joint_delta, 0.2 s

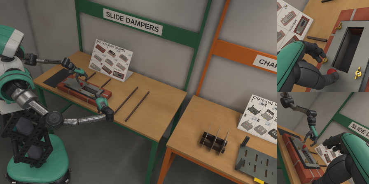R joints 48 54 -42 58 -39 95 85, 475 -301 238, -1 65 -76, 0 76 65, 96, tips 15 -8 124, 21 102 125, 4 103 125, -13 103 121, -27 98 105. L joints 28 39 -41 111 24 -74 41, 489 148 123, -1 0 -100, -100 9 1, 44, tips 32 -26 125, 24 -87 125, 7 -83 127, -10 -39 69, -21 -39 60. Torso joints 348. Base. Camera 120 -1430 1397, 39 64 -66, 88 -46 8

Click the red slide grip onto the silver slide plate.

R500500500500500500500501t500500500m500501500r500501501l499503498 L500500500500500500500499t535439462i503446474m498441485r493427545l487458540 B500500500
